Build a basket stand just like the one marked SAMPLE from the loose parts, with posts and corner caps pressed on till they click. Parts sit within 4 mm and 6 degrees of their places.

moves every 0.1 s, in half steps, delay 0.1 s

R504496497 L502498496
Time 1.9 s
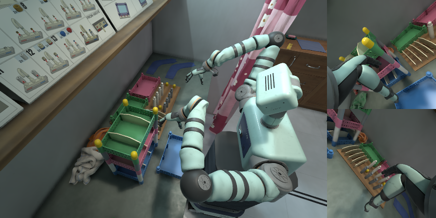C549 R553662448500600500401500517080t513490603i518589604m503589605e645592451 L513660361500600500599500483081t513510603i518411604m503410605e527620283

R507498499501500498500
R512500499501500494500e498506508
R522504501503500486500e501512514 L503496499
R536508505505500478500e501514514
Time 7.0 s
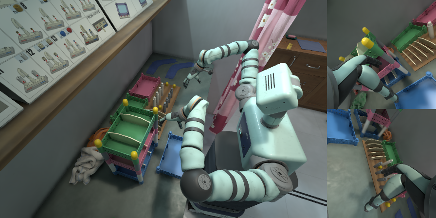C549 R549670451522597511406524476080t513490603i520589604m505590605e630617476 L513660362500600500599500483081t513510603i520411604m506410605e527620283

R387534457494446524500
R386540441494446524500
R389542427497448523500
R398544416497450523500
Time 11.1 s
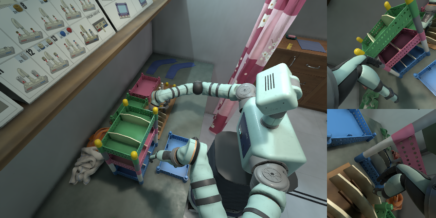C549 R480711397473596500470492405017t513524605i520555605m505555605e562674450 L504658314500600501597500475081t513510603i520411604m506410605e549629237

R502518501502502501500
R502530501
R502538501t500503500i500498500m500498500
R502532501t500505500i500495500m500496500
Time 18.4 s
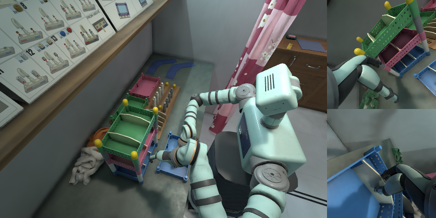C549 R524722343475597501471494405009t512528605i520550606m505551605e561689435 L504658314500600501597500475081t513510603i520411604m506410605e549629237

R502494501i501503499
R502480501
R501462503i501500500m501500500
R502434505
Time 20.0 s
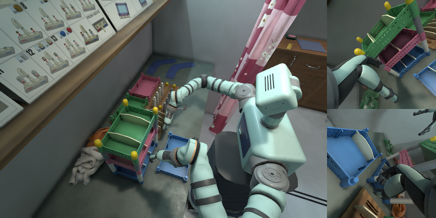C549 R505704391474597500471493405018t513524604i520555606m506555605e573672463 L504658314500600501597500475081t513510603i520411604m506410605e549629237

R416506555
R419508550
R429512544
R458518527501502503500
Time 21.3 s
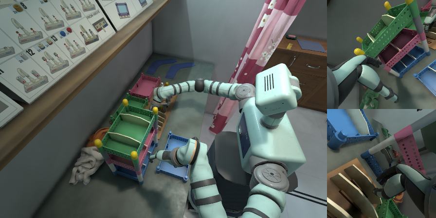C549 R483711405473596501470493405018t513524604i520555606m506555605e566674456 L504658314500600501597500475081t513510603i520411604m506410605e549629237

R503528499
R503534499t500502501i500496500m500497500
R501528498t500504501i500494500m500495500
R503520499t500504500i500494500
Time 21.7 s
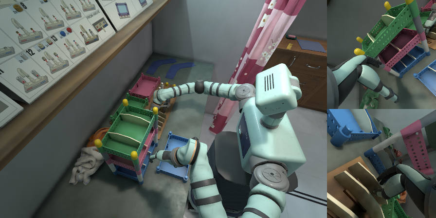C549 R483718405473596501470492405018t513524604i520554606m506554605e567677454 L504658314500600501597500475081t513510603i520411604m506410605e549629237

Rt500506500i500494500m500495500
Rt500506500i500494500m500495500
R502496501t500505500i500493500m500495500
Rt500505500m500495500
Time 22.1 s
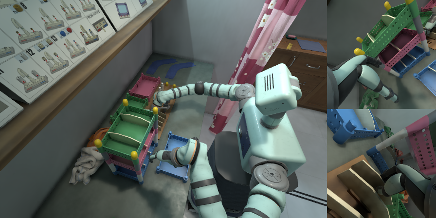C549 R483721405473596501470493405005t513530605i520547606m506548605e567679454 L504658314500600501597500475081t513510603i520411604m506410605e549629237

Rt500502499i499497499m500499500
Rt500507498i498496498m499499499
R503496499t501511496i498495498m499497498
R503482499
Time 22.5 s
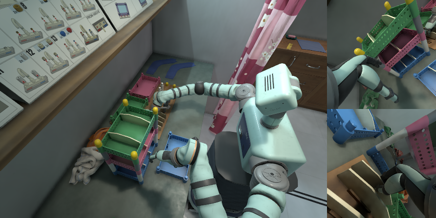C549 R483720405473596501470493405001t513531605i520544606m506545605e567679454 L504658314500600501597500475081t513510603i520411604m506410605e549629237

R503464499t501511496i499494498m500496498
R510438494
R520420484t501510497
R539426464i498493498
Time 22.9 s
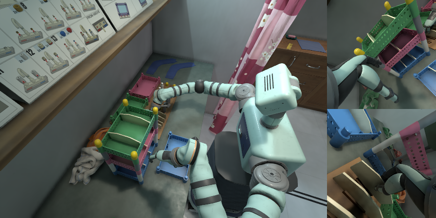C549 R483713405473596501470493405000t513533604i521544606m506545605e567675456 L504658314500600501597500475081t513510603i520411604m506410605e549629237

R561446446500498500500
R571468436
R575486431
R578492431
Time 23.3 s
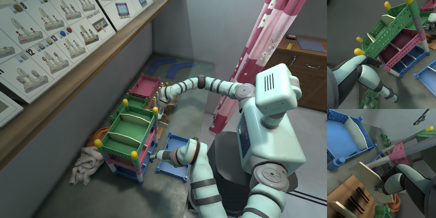C549 R495701394472596501470493405000t512532605i520543606m506545605e569670460 L504658314500600501597500475081t513510603i520411604m506410605e549629237

R578492431
R578490431498498499500
R578490431e489512483
R578492431
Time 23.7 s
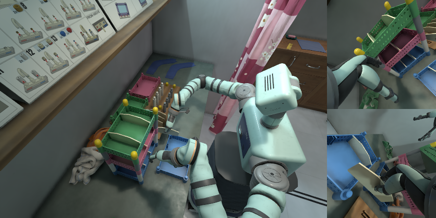C549 R512700379472596501471493405000t512532605i520543606m506545605e569670460 L504658314500600501597500475081t513510603i520411604m506410605e549629237

R574496433501498498500
R562514444
R544532460498498499500
R524534481
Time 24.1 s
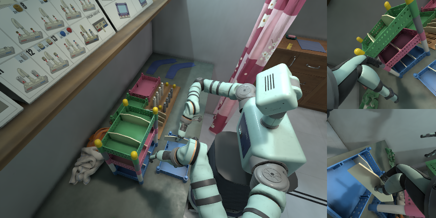C549 R527701364473596501471493404000t512532605i520543606m506545605e565673455 L504658314500600501597500475081t513510603i520411604m506410605e549629237

R509528496
R504518502
R502508501
R502502501
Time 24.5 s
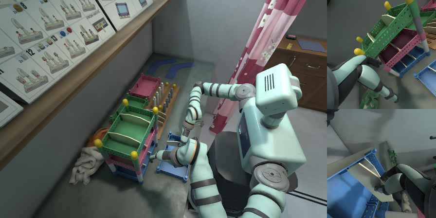C549 R530707362473596500472492404000t512532605i520543606m506545605e567679453 L504658314500600501597500475081t513510603i520411604m506410605e549629237

hold
hold
Rt503511496i499496498m499495498
hold
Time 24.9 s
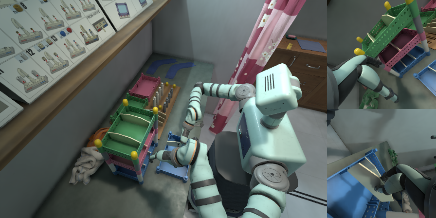C549 R530708362473596500472492404000t512532605i520543606m506545605e567679453 L504658314500600501597500475081t513510603i520411604m506410605e549629237

hold
hold
R502498501500504500500
R502498501500506500500
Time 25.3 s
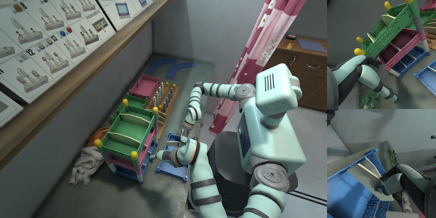C549 R530708362473596500471492404000t512531605i520542605m505545605e567679453 L504658314500600501597500475081t513510603i520411604m506410605e549629237

R503500499498508499500
R503500499498510499500
R502498501498510499500
R504498502498508499500
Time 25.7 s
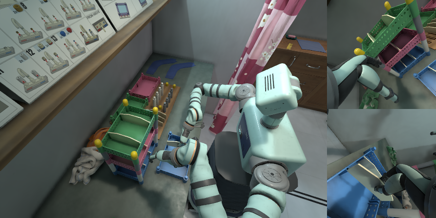C549 R530709362474597501465492407000t512531605i520542605m505545605e567680453 L504658314500600501597500475081t513510603i520411604m506410605e549629237

R503498499498508499500
R503498499498508499500
R502498501500506500500
R502498501500504500500
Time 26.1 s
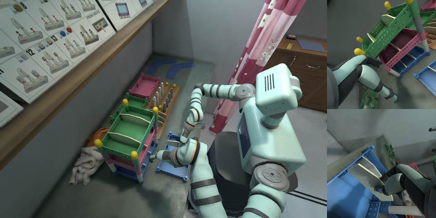C549 R530709362475597502459491409000t512531605i520542605m505545605e568682452 L504658314500600501597500475081t513510603i520411604m506410605e549629237

hold
hold
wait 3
R502498501503502499500
hold
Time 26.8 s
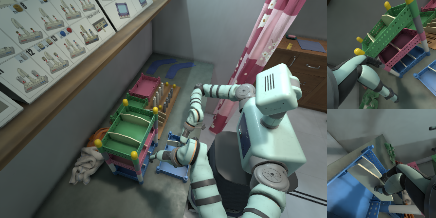C549 R530709362475597502458491410000t512531605i520542605m505545605e568682452 L504658314500600501597500475081t513510603i520411604m506410605e549629237

R503498499503502499500
R503498499504502500500
R503498499504502500500
hold
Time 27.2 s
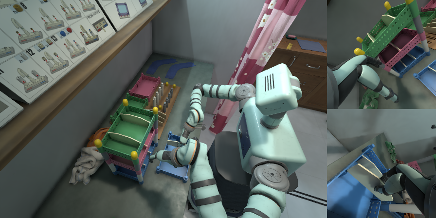C549 R530709362476597505457494410000t512531605i520542605m505545605e566681451 L504658314500600501597500475081t513510603i520411604m506410605e549629237

R503502499
R503508499
R504512502
R504512502
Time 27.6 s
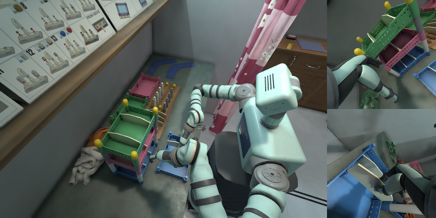C549 R530711362476597506456495410000t512531605i520542605m505545605e566682450 L504658314500600501597500475081t513510603i520411604m506410605e549629237

R502510501
R503506499
hold
hold
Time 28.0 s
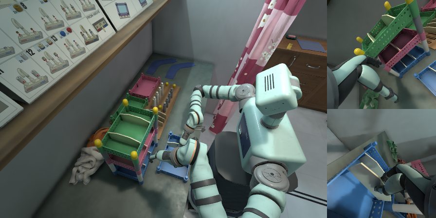C549 R530713362476597506456495410000t512531605i520542605m505545605e567684450 L504658314500600501597500475081t513510603i520411604m506410605e549629237

hold
R502486501
R502474501
R502470501
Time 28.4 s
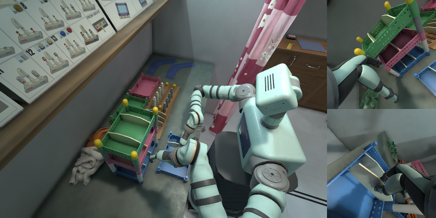C549 R530712362476597506456495410000t512531605i520542605m505545605e567683450 L504658314500600501597500475081t513510603i520411604m506410605e549629237

R502472501
R502478501
R502486501
R502492501
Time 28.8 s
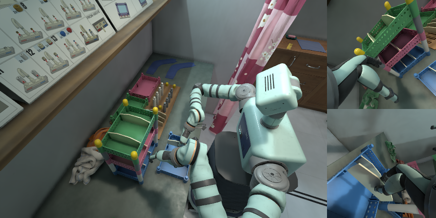C549 R530707362476597506456495410000t512531605i520542606m505545605e565679451 L504658314500600501597500475081t513510603i520411604m506410605e549629237

hold
hold
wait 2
R504502500
R504508500499500502500
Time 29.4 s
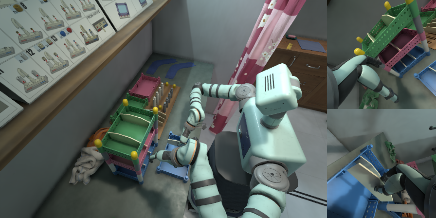C549 R530707362476597506456495410000t512531605i520542606m505545605e565679451 L504658314500600501597500475081t513510603i520411604m506410605e549629237

R504510500498500504500
R504510500498500504500
R504506500
R503502499
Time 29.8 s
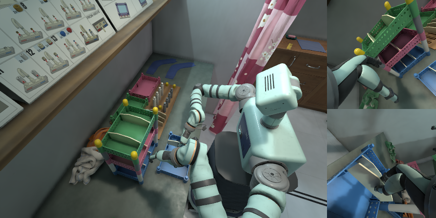C549 R530709362475597505456493410000t512531605i520542606m505545605e567682451 L504658314500600501597500475081t513510603i520411604m506410605e549629237

R502502501
R502502501
R503500499
R503500499
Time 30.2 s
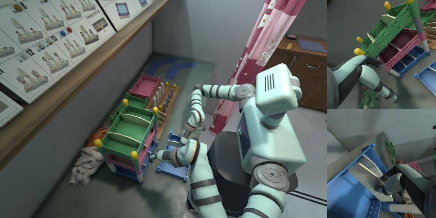C549 R530710362474597505456493410000t512531605i520542606m505545605e567682451 L504658314500600501597500475081t513510603i520411604m506410605e549629237

R504500500
R505500503
R503500504
R501500503
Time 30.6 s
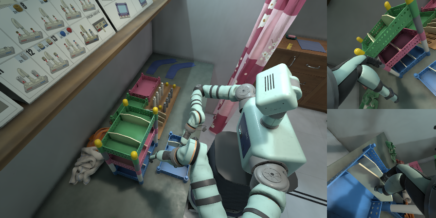C549 R531711361474597505456493410000t512531605i520542606m505545605e567683451 L504658314500600501597500475081t513510603i520411604m506410605e549629237

R502502501
R500506500
R501506498
R503504499e506512497
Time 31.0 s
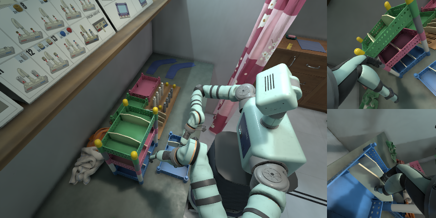C549 R530712362474597505456493410000t512531605i520542606m505545605e568684451 L504658314500600501597500475081t513510603i520411604m506410605e549629237

hold
hold
R504514502
R502528501
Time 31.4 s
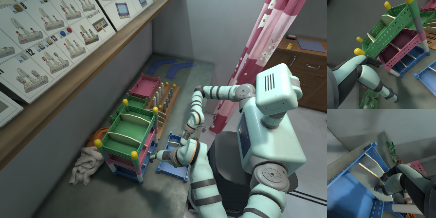C549 R530713362474597505456493410000t512531605i520542606m505545605e569685450 L504658314500600501597500475081t513510603i520411604m506410605e549629237

R502530501
R502530501
R503520499
R504510500
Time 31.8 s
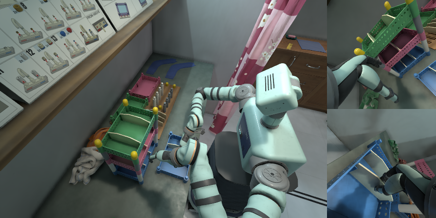C549 R530720362474597505456493410000t512531605i520542606m505545605e572689450 L504658314500600501597500475081t513510603i520411604m506410605e549629237

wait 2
Rt503509497i499498499m500497498
R502496501t501503499i500499500m500499499
Rt500499500i500501500m500501500
Rt500499500m500501500
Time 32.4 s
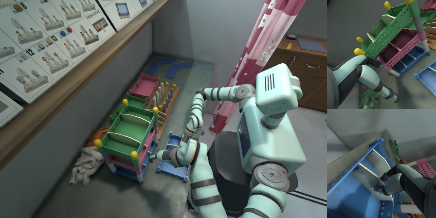C549 R531722362474597505456493410001t512531605i520542606m505545605e572690450 L504658314500600501597500475081t513510603i520411604m506410605e549629237

Rt500498500i500502501m500502500
Rt500498500i501506501m500503500
Rt501495499i500508500m500506500
Rt501493499i500512500m500508500
Rt501496500m500506500
